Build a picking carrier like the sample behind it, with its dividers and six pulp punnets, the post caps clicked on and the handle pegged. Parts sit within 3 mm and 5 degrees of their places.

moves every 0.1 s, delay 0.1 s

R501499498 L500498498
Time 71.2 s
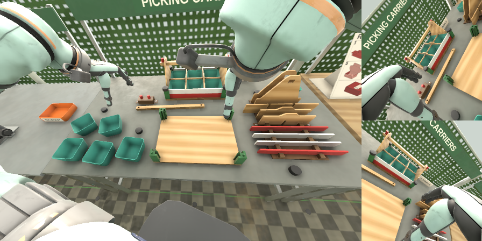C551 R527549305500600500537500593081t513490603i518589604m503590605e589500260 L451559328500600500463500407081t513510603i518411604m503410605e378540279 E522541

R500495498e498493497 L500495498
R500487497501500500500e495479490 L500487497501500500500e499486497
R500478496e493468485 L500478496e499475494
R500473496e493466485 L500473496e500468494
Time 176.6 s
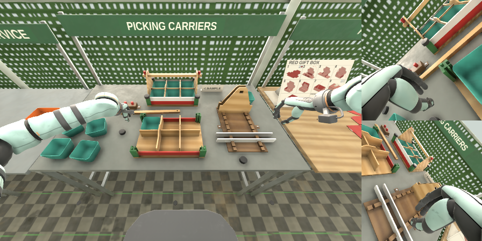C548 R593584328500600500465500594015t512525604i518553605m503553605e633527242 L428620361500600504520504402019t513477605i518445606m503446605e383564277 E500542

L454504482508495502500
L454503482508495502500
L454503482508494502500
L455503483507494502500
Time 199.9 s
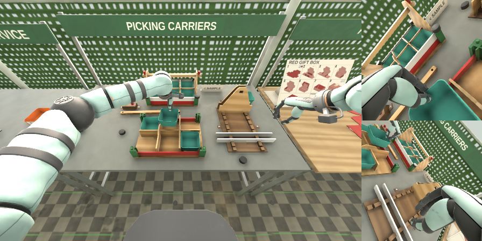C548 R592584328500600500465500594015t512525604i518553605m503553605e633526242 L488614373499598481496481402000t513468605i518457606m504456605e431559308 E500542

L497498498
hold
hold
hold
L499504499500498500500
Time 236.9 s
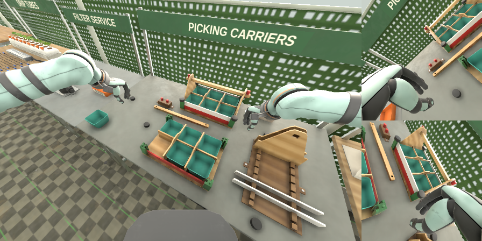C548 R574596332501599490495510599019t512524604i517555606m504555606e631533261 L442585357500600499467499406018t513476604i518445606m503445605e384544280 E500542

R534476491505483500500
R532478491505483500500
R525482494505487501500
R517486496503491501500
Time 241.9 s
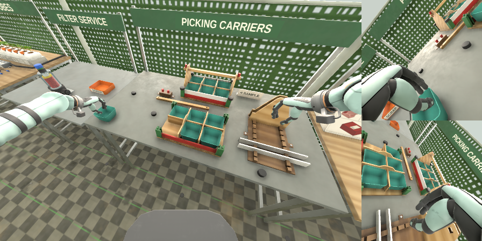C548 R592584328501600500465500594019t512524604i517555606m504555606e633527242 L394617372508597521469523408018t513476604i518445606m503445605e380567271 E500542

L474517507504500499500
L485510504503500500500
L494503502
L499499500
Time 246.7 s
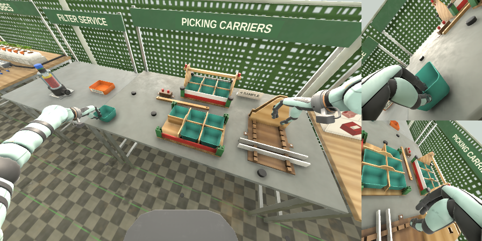C548 R592584328501600500465500594019t512524604i517555606m504555606e633527242 L383631375509596525470527409000t513469604i518457606m503455605e386577275 E500542

L500471498e490482497
L502464498e489478496
L506460498e490477495
L518470494501501500500e490480492
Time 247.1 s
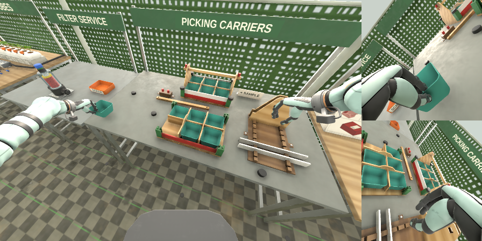C548 R592584328501600500465500594019t512524604i517555606m504555606e634526242 L384617375508596526470527409000t513469604i518457606m503455605e381568272 E500542

L532483490
L543491487501500499500
L549494485501501499500
L551495485501501499500
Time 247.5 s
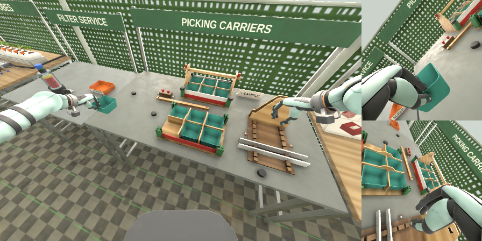C548 R592585328501600500465500594019t512524604i517555606m504555606e634527243 L399611371508596527469528409000t513469604i518457606m503455605e377560268 E500542

L552495485501501499500
L553496485501501499500
L552496485501501499500
L551495485
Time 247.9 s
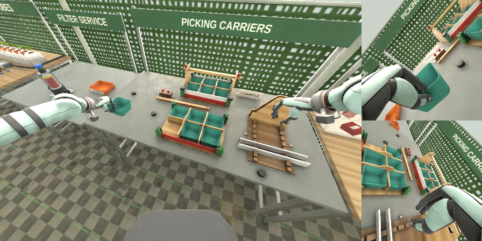C548 R592585328501600500465500594019t512524604i517555606m504555606e633527243 L422609365509595529468530410000t513469604i518457606m503455605e377560268 E500542

L551495485502500499500
L551495486
L551496485501501499500
L551495485501501499500
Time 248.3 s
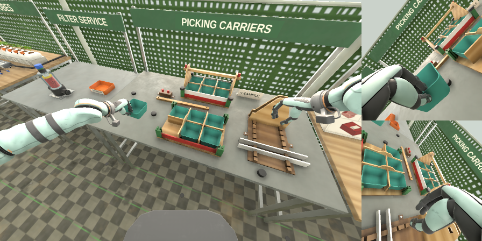C548 R592585328501600500465500594019t512524604i517555606m504555606e633527243 L445608359510595531468532411000t513469604i518457606m503455605e382570273 E500542

L551495485501501499500
L551496485501501499500
L550496485502501499500
L549495486
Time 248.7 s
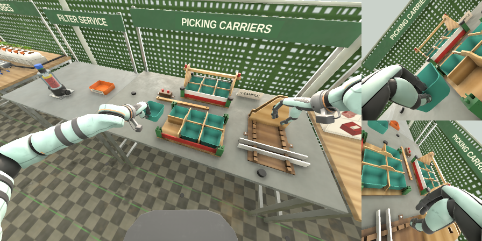C548 R591585328501600500465500594019t512524604i517555606m504555606e633527242 L468606353512594532467534412000t513469604i518457606m503455605e393579282 E500542

L546497486501501499500
L534507489e525515512
L520517493
L508519497
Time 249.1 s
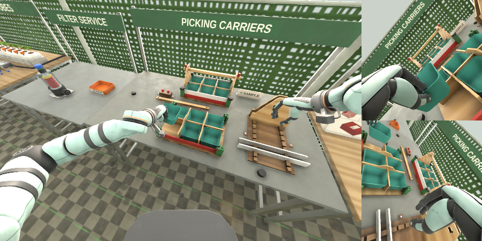C548 R591584328500600500465500594019t512524604i517555606m504555606e633527242 L486608348513593533467536413000t513469604i518457606m503455605e403587287 E500542

L500516498501500500500
L499509498
L499502499500500500500
hold
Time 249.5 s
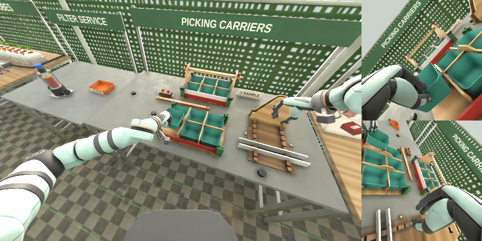C548 R591584328500600500465500594019t512524604i517555606m504555606e633527242 L487614348513593534467536413000t513469604i518457606m503455605e405590286 E500542

hold
hold
hold
L498499499
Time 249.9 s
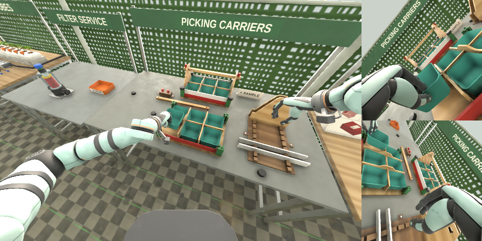C548 R591584328500600500465500594019t512524604i517555606m504555606e633527242 L487614348513593534467536413000t513469604i518457606m503455605e404589286 E500542

L497499499
hold
hold
hold
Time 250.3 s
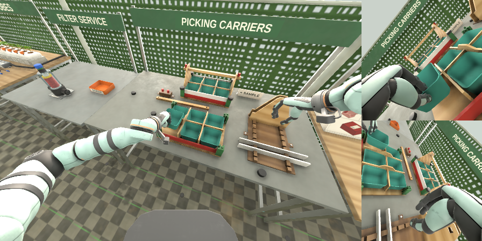C548 R591584328500600500465500594019t512524604i517555606m504555606e633527242 L487614348513593534467536413000t513469604i518457606m503455605e404589286 E500542

L500506499499498500500
L500514499499496499500
L500520499499496499500
L500523499499497500500
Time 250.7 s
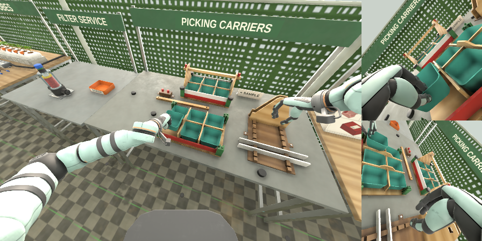C548 R591584328500600500465500594019t512524604i517555606m504555606e633527242 L487620348512594533471535411000t513469604i518457606m503455605e406593284 E500542

L499522499499498500500e504508495
L499520499e502505496
L499513499
L499507499
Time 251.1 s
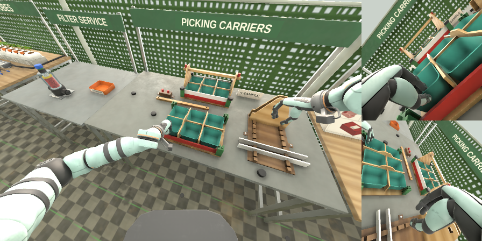C548 R591585328500600500465500594019t512524604i517555606m504555606e633527242 L487630348511594532472534410000t513469604i518457606m503455605e407597282 E500542

L499503499
hold
hold
hold
Lt500498499i500502499m500501499
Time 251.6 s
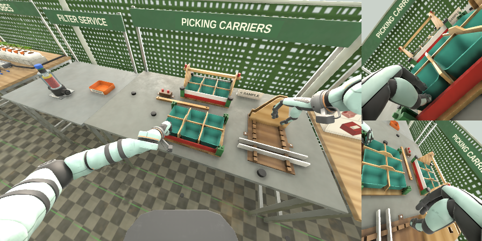C548 R591585328500600500465500594019t512524604i517555606m504555606e633527242 L487631348511594532472534410000t513469604i518457606m503455605e408597282 E500542

Lt500499500i500501500m500501500
Lt500501500i500499500m500499500
Lt500502500i500498500m500498500
Lt500502500i500497500m500497500
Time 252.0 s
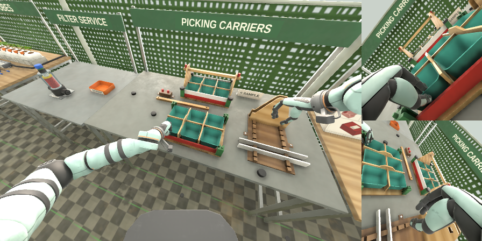C548 R591585328500600500465500594019t512524604i517555606m504555606e633527242 L487631348511594532472534410002t513470604i518457606m503455605e407597282 E500542

Lt500503500i500493501m500496500
Lt500508500i500486499m500492500
Lt500506500i500486500
Lt500506500
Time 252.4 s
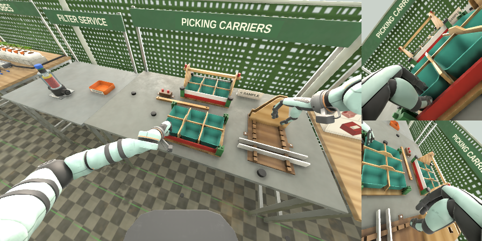C548 R591585328500600500465500594019t512524604i517555606m504555606e633527242 L487631348511594532472534410014t513474604i518448606m503447605e407597282 E500542

Lt500505500i500498499
Lt500505501
hold
Lt500505501
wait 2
R502504498500503500500t500502500i500498500m500499500 L499492499
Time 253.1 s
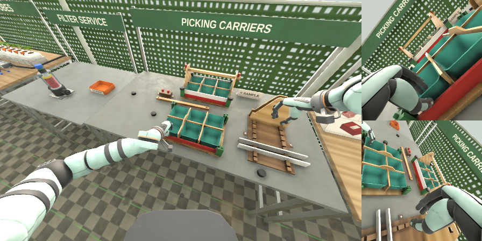C548 R591585328500600500465500594019t512524604i517555606m504555606e633527243 L487630348511594532472534410018t513476604i518445605m503446605e407597282 E500542

R506512496500507500500t501505499i500495499m500498499 L499483499t501505501
R510520494500512500500t500501500i500498500m500499500 L499473499t500499500
R513527492500515500500m500499500 L495466499t500496500
R514529492500516500500 L483467498498500501500e484479505
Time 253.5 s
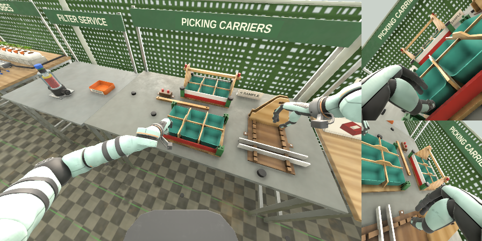C548 R595592327500600500478500598014t513526604i517552605m504554605e633527241 L487622348511594532472534410022t513480605i518445605m503446605e406593284 E500542

R515529492500517500500i500501500 L469472498496500501500e473472500
R514530492500517499500 L459475498495501501500e466469494
R514530492500517499500 L453478497494501502500e464466488
R514530492500517500500 L451478497494501502500
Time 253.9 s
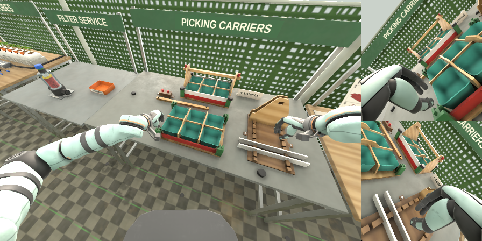C548 R602606324500600499504501600015t513525604i517553605m504553605e634530243 L472610347510596526471528408018t513476605i518445605m503446605e392580281 E500542

R515530492500517500500 L452477498494501502500
R514533493500516500500 L452478498494500503500
R513534494500514500500 L452478498494500503500
R507530496500509499500 L452479497494501502500
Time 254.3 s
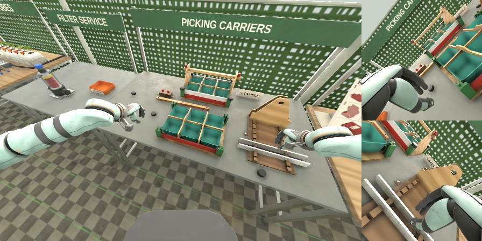C548 R609622321499600499528501596015t513525604i517553605m504553605e635536247 L451601346506598517469518407018t513476605i518445605m503446605e379563272 E500542

R502524498 L452479497494501502500
R500518498 L452479497494500502500
R500514499 L452478497494500502500
R500511499 L453479497494501503500
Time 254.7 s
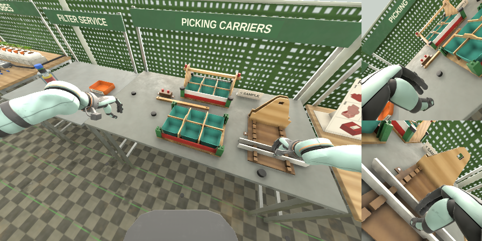C548 R610632320500600499533501594015t513525604i517553605m504553605e635542251 L429592345504600508468509406018t513476605i518445605m503446605e373549260 E500542

R500509499 L457481498494501503500
L468485498
R499500499 L480490498497500501500
L491495498
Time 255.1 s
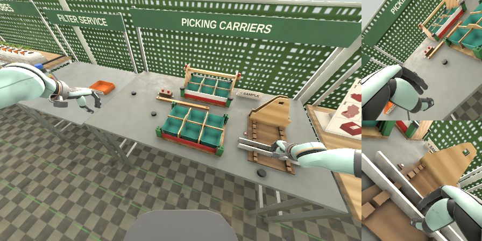C548 R610636320500600499533501594015t513525604i517553605m504553605e635543252 L413585344501600501467502406018t513476605i518445605m503446605e371543256 E500542

L498498499
hold
hold
hold
hold
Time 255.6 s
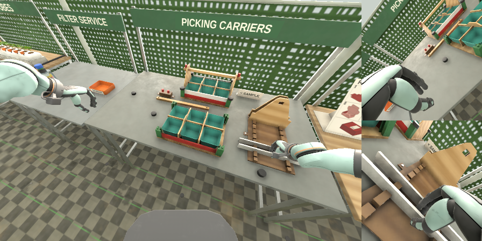C548 R610636320500600499533501594015t513525604i517553605m504553605e635543252 L411585344500600500467500406018t513476605i518445605m503446605e371542256 E500542

R501498500
L501499499
hold
hold
hold
